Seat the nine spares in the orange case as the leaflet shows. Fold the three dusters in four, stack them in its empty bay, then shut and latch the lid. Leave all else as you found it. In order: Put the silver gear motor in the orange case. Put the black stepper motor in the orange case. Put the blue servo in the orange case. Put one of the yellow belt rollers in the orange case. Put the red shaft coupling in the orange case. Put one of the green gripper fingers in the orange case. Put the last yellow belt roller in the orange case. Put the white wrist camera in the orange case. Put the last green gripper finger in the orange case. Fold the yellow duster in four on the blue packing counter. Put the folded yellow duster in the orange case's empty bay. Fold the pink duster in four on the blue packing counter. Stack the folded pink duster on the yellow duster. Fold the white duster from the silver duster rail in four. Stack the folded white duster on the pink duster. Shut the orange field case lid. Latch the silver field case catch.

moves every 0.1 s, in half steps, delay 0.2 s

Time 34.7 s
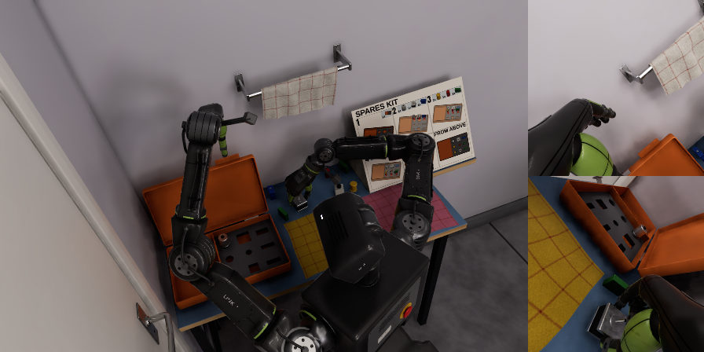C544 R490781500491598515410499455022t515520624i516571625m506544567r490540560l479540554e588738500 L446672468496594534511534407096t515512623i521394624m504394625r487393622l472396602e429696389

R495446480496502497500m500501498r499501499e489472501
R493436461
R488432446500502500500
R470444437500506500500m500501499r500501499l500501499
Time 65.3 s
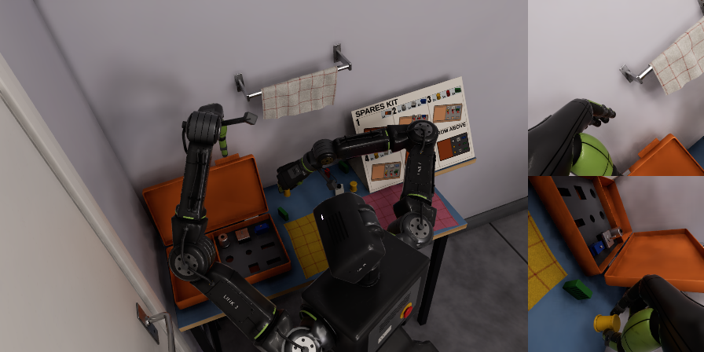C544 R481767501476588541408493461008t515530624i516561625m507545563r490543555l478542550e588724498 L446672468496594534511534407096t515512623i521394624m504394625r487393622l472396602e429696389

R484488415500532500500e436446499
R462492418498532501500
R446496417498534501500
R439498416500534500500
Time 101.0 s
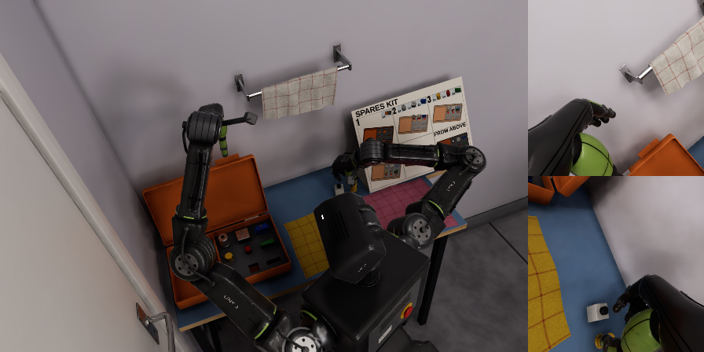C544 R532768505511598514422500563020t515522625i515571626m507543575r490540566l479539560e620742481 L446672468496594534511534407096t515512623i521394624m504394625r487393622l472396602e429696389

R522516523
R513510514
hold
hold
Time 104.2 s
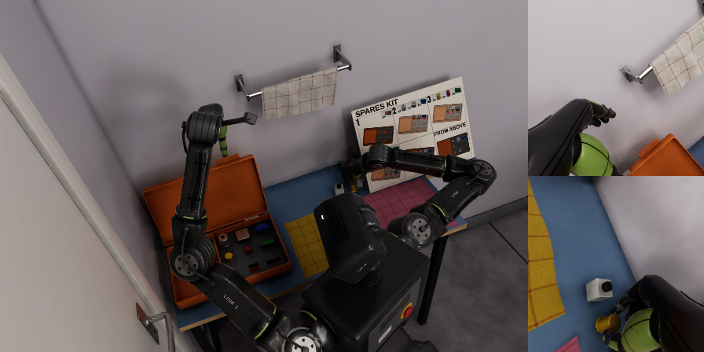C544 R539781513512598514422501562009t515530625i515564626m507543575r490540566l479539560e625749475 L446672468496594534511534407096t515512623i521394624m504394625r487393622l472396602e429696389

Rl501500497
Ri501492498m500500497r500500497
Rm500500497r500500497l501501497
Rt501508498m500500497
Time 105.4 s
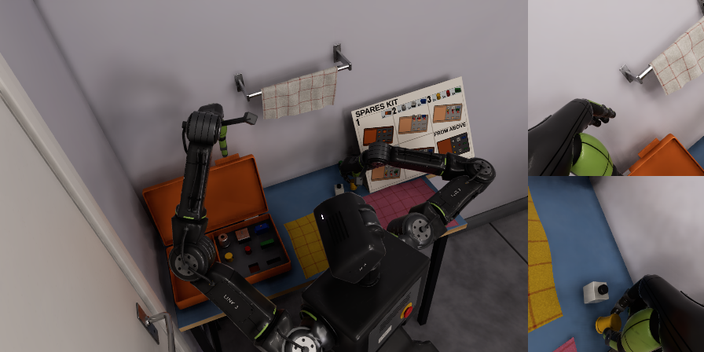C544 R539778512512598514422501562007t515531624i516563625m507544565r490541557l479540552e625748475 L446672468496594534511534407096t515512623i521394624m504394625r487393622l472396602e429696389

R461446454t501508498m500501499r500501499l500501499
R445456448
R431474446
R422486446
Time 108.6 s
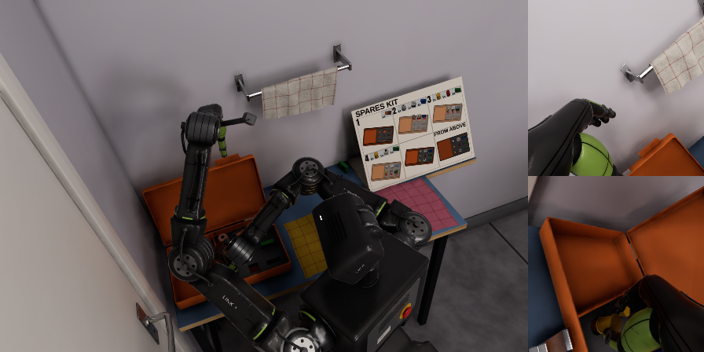C544 R433774433513598515422500562008t515531624i516562625m507546563r490542556l478542551e499719466 L446672467496594534511534407096t515512623i521394624m504394625r487393622l472396602e429696389

hold
hold
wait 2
R505498502
R507498501
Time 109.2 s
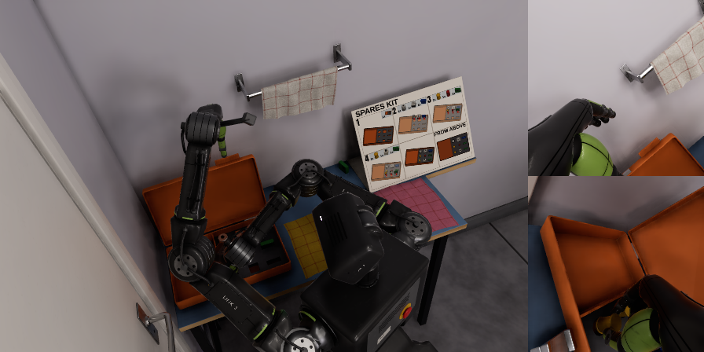C544 R433775433513598515421500562008t515531624i516562625m507546563r490542556l478542551e499721466 L445672467496594534511534407096t515512623i521394624m504394625r487393622l472396602e429696389

hold
hold
R503500501
R503502501
R502504499
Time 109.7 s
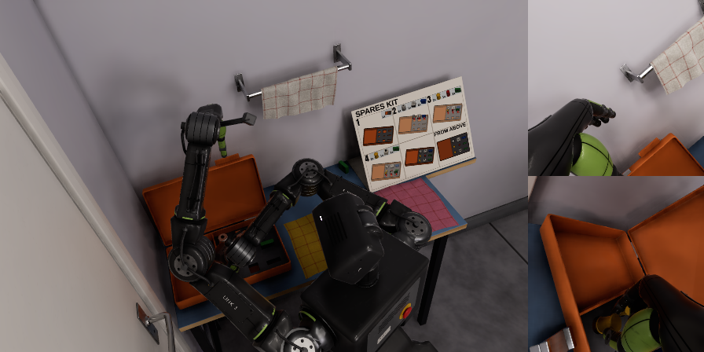C544 R434775433513598516421500562008t515531624i516562625m507546563r490542556l478542551e499721467 L445672467496594534511534407096t515512623i521394624m504394625r487393622l472396602e429696389

R502504499
R502504499
R503506501
R503508501
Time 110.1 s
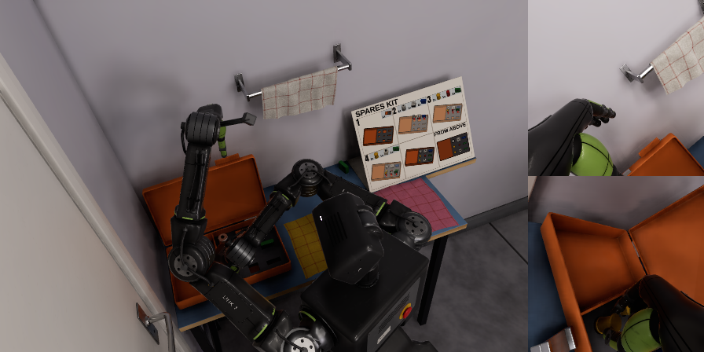C544 R434776433513598515421500562008t515531624i516562625m507546563r490542556l478542551e499721467 L445672467496594534511534407096t515512623i521394624m504394625r487393622l472396602e429696389

R502510499
R502510499
R502506499
R504502500
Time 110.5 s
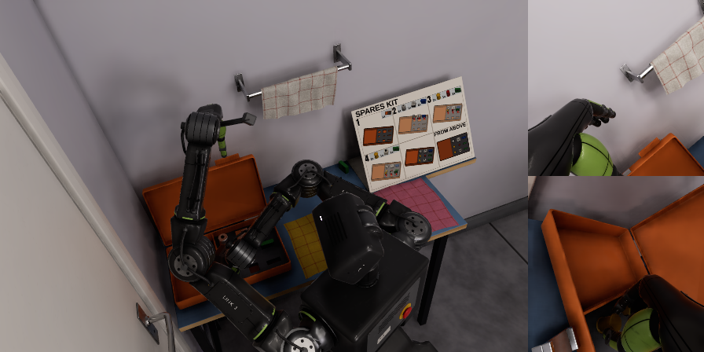C544 R434778434513598515422500562008t515531624i516562625m507546563r490542556l478542551e499722467 L445672467496594534511534407096t515512623i521394624m504394625r487393622l472396602e429696389

hold
R503498501
hold
Rt501506498i501493498r500501500
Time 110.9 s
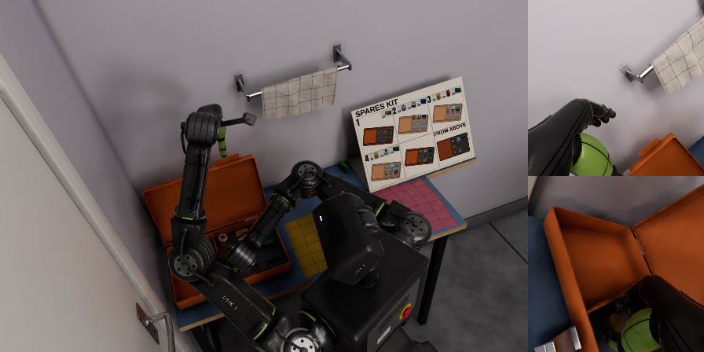C544 R434779434513598516422500562008t515531624i516562625m507546563r490542556l478542551e499723467 L445672467496594534511534407096t515512623i521394624m504394625r487393622l472396602e429696389

Rt500502499i500498499
Rt500499500i500501500r500499500
Rt500497500i500503500r500499500
Rt500495500i500505500
Rt500494500i500506500m500499505r500499504l500498504
Rt500496500m500498507l500499503
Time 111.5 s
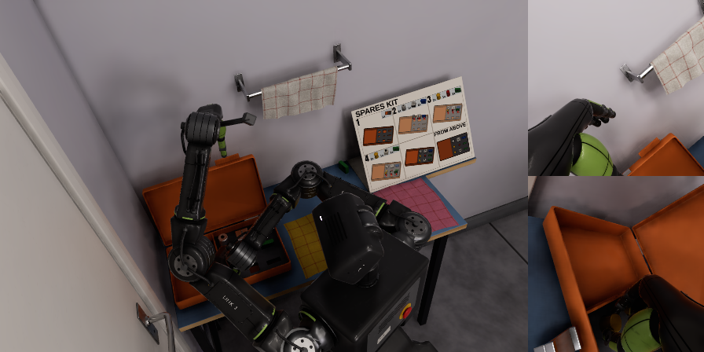C544 R434780434513598515421500562011t515529624i516564625m507546563r490542556l478542551e499723467 L445672467496594534511534407096t515512623i521394624m504394625r487393622l472396602e429696389

Rm499498507r500499507l501498506
Rm499500506l501500503
Rr500500504l500500503
Rm500500502r500500502l500500502
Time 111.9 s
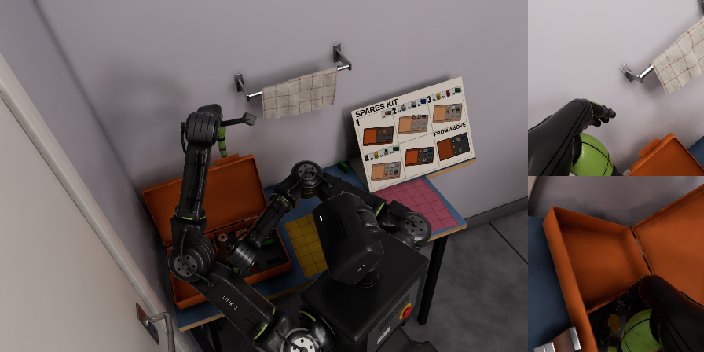C544 R434779434513598515421500562018t515524624i516570625m507544569r490541560l478540554e499723467 L445672467496594534511534407096t515512623i521394624m504394625r487393622l472396602e429696389

Rm500500501r500500502
Rm500500501
R502496499l500500501
R502490499
R502484499
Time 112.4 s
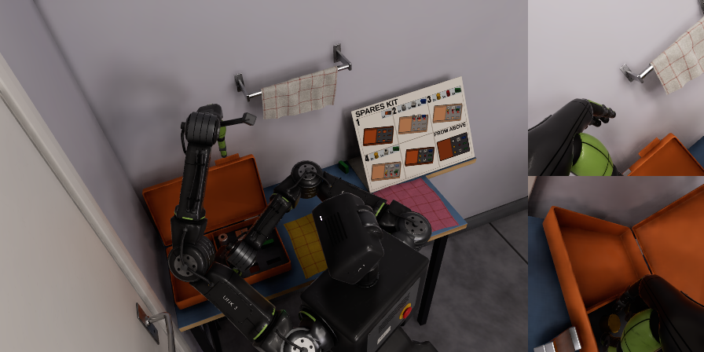C544 R434779434513598516422500562018t515524624i516570625m506544574r490540566l478540558e499723467 L445672467496594534511534407096t515512623i521394624m504394625r487393622l472396602e429696389

R503476501
R504468503l501499501
R506466504
R514468507500498500500
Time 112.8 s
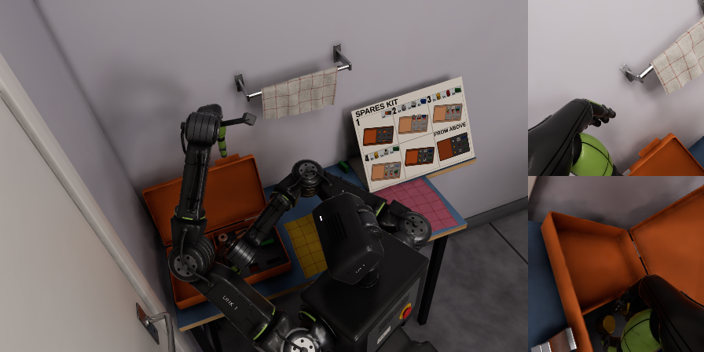C544 R434776434513598516421500562018t515524624i516570625m506544574r490540566l478540559e499722467 L445672467496594534511534407096t515512623i521394624m504394625r487393622l472396602e429696389

R534474522500492500500
R554482536498488501500e550484554
R568486548498486501500
R575488551498486501500
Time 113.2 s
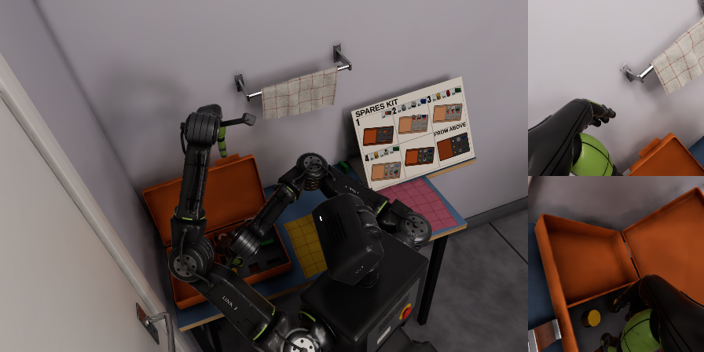C544 R437770436512598516420500560018t515524624i516570625m506544574r490540566l479539560e502719470 L445672467496594534511534407096t515512623i521394624m504394625r487393622l472396602e429696389

R576488550498486501500
R576488550498486501500
R575488553498484501500e597502561
R575490553500484500500
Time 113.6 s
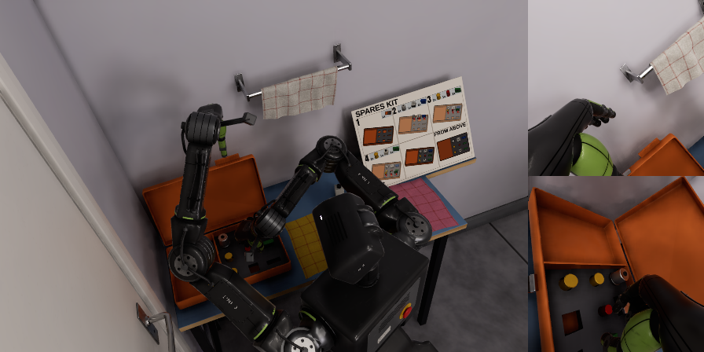C544 R454768448509598516413500550018t515524624i516570625m506544574r490540566l479539560e518717485 L446672468496594534511534407096t515512623i521394624m504394625r487393622l472396602e429696389

R575492553500484500500
R574494554500484500500
R572496559500484500500
R570500560499484498500
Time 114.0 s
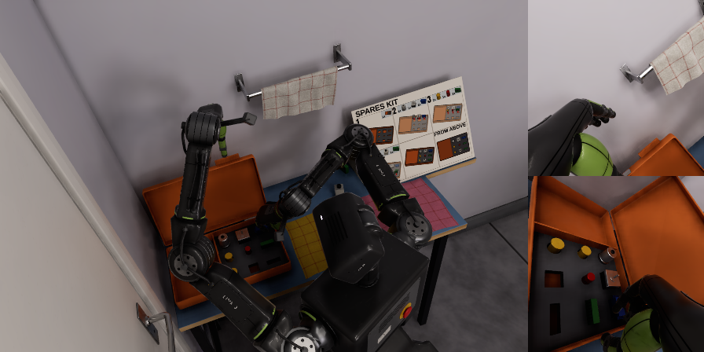C544 R470766459506599516408499539018t515524624i516570625m506544574r490540566l479539560e539719497 L446672468496594534511534407096t515512623i521394624m504394625r487393622l472396602e429696389

R568502561499482498500
R568502561500482500500e623530500
R568500561500482500500
R569500558502482499500
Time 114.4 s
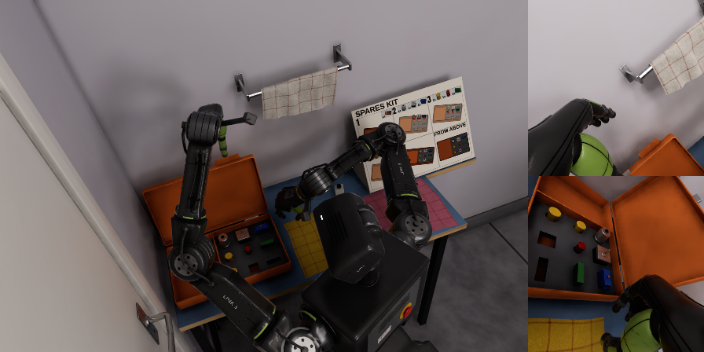C544 R484767473504599516404500527018t515524624i516570625m506544574r490540566l479539560e565726503 L446672468496594534511534407096t515512623i521394624m504394625r487393622l472396602e429696389

R568502561502482499500
R568502561502482499500
R568500561499482498500
R567500559499482498500
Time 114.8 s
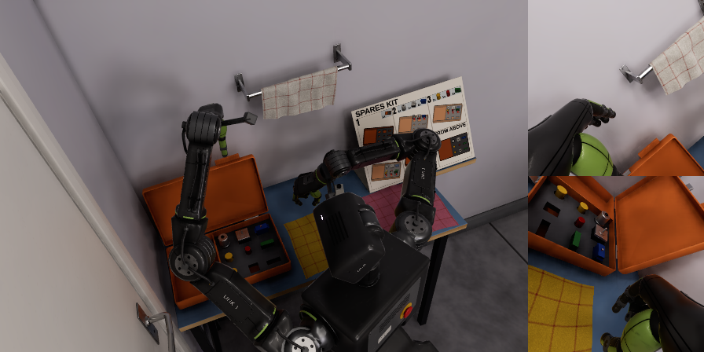C544 R499767486501599517401499513018t515524624i516570625m506544574r490540566l479539560e590733499 L446672468496594534511534407096t515512623i521394624m504394625r487393622l472396602e429696389

R565502558502484499500
R560504554502486499500
R553510548501490497500
R545514541
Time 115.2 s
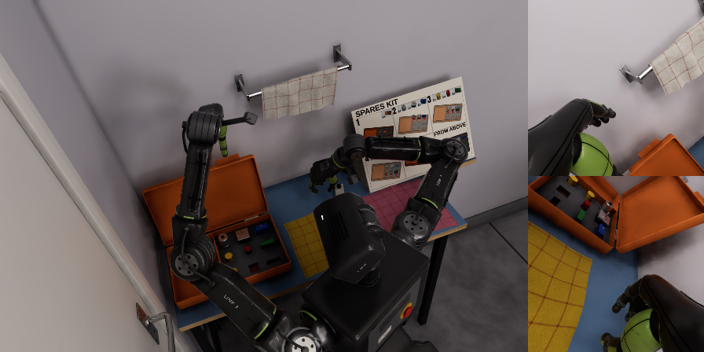C544 R513768499499599517400499501018t515524624i516570625m506544574r490540566l479539560e608739491 L446672468496594534511534407096t515512623i521394624m504394625r487393622l472396602e429696389

R540516534500498500500
R536516530
R529514524
R521510517
